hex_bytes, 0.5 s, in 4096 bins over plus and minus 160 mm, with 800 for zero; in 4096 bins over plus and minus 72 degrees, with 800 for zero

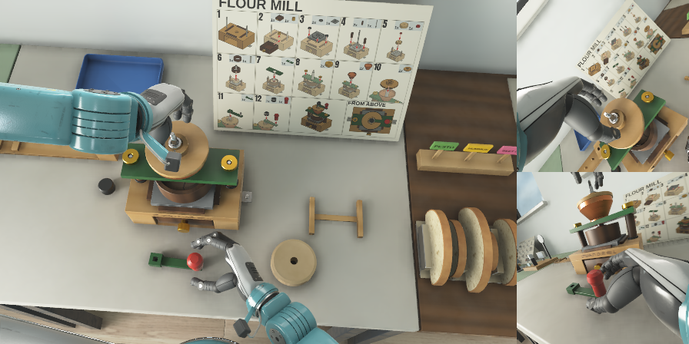R -103 892 212, -88 46 13, 4 -19 98, 54, tips 15 12 124, 24 81 126, 6 81 125. L -130 658 370, 0 100 0, -32 0 -95, 60, tips 15 -9 125, 24 -85 126, 6 -85 125. Base. Camera 918, 1 91 42, 100 -2 0

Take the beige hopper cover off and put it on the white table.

8008008008008008006F68008008008008008008008008007FE7F08718008008005E8800800800800800800800800800800800800
